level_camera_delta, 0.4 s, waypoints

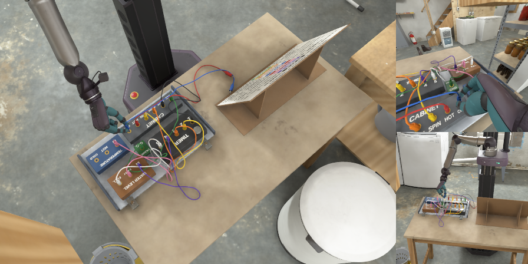R -306 1085 475, 60 80 -3, -9 3 -100, 0, tips 13 36 125, 16 58 126, 6 45 65, -10 42 58, -22 41 53. Base. Camera 1149, -5 92 38, 100 5 0

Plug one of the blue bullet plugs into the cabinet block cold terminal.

R500504500501500499499t501505498i501495498m501499502r500499501l501500501
